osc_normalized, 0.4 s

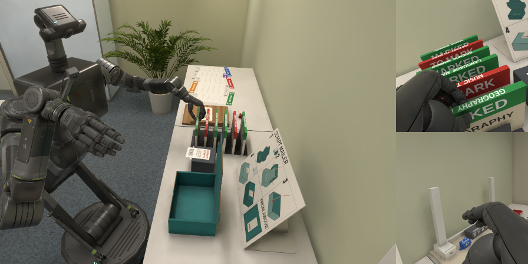R 460 -268 490, 75 33 -57, 62 -66 43, 96, tips 15 -12 123, 21 106 124, 4 106 125, -13 107 122, -28 104 102. L 408 415 141, 27 -27 -93, -92 -35 -17, 7, tips 16 -38 123, 20 -59 125, 4 -60 124, -13 -60 122, -28 -61 109. Base. Camera 827 -668 877, -29 76 -58, 92 38 4

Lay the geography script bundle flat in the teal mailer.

[0.000, 0.000, 0.000, 0.000, 0.000, 0.000, -1.00, 0.000, 0.000, 0.000, 0.000, 0.000, 0.000, 0.000, 0.000, 0.000, 0.000, 0.000, 0.000, 0.000, 0.000, 0.000, 0.001, 0.006, 0.112, 0.000, 0.000, 0.000, 1.00, 0.000, 0.000, 0.000, 0.000, 0.000, 0.000, 0.000, 0.000, 0.000, 0.000, 0.000, 0.000, 0.000, 0.000, 0.000, 0.000, 0.000, 0.000]
